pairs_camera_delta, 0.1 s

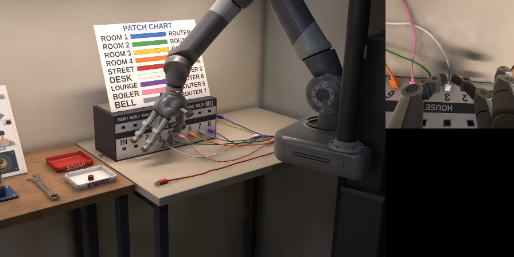R -92 38 1714, -16 89 42, -77 15 -62, 8, tips 0 -18 175, 30 112 168, 0 13 177, -30 115 165. Base. Camera 604, 0 -96 -29

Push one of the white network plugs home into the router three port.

position x=+37 y=-17 z=+2 rotation rx=-0.3 ry=+0.2 rz=-0.6 grip=+16 thumb thumb_x=+0 thumb_y=-5 thumb_z=+1 index index_x=+0 index_y=+14 index_z=-11 middle middle_x=+0 middle_y=+9 middle_z=+1 ring ring_x=+0 ring_y=+8 ring_z=-7 | base forward=+0 left=+0 turn_left=+0.0
